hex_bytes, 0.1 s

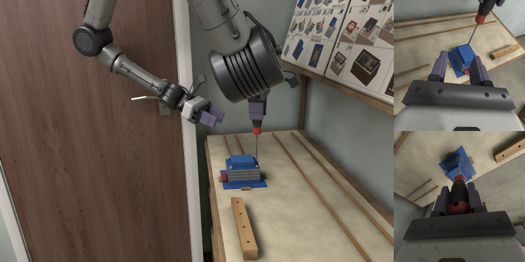R 158 255 815, 0 100 0, -37 0 -93, 33. L 46 304 931, 82 36 -44, -47 0 -88, 45. Base. Camera 489, -2 34 94, 100 5 0

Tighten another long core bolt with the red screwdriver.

8057FD7FD7FC7F6547FFF80080080080080080084D800800800
